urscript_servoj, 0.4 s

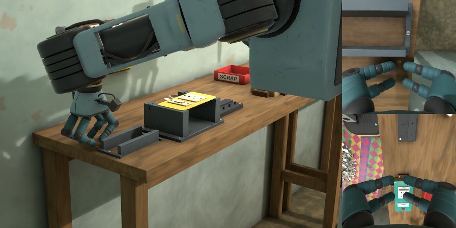R joints 104 91 -105 108 -90 89 -163, 397 -430 143, 0 0 -100, 100 0 0, 14, tips 19 -15 109, 19 15 109, -19 15 109, -19 -15 110. L joints 67 28 -83 80 -110 84 142, 515 136 0, 0 0 -100, 0 100 0, 14, tips 19 15 109, 19 -15 109, -19 -15 109, -19 15 109. Torso joints 673. Base. Camera -313 898 434, 59 -75 -31, -79 -62 0
servoj([1.8083, 1.5847, -1.8257, 1.8828, -1.5680, 1.5484, -2.8447]) # right
rq_move(224) # right
set_thumb([0.019, -0.015, 0.109]) # right
set_index([0.019, 0.015, 0.109]) # right
set_middle([-0.019, 0.015, 0.109]) # right
set_ring([-0.019, -0.015, 0.110]) # right
servoj([1.1777, 0.4873, -1.4465, 1.3956, -1.9113, 1.4625, 2.4815]) # left
rq_move(224) # left
set_thumb([0.019, 0.015, 0.109]) # left
set_index([0.019, -0.015, 0.109]) # left
set_middle([-0.019, -0.015, 0.109]) # left
set_ring([-0.019, 0.015, 0.109]) # left
set_torso([0.673])
set_base([0.000, 0.000, 0.0000])

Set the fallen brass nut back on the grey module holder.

set_middle([-0.019, 0.016, 0.109]) # right
servoj([1.1725, 0.4877, -1.4502, 1.3965, -1.9191, 1.4531, 2.4842]) # left
set_base([0.000, 0.000, -0.0001])
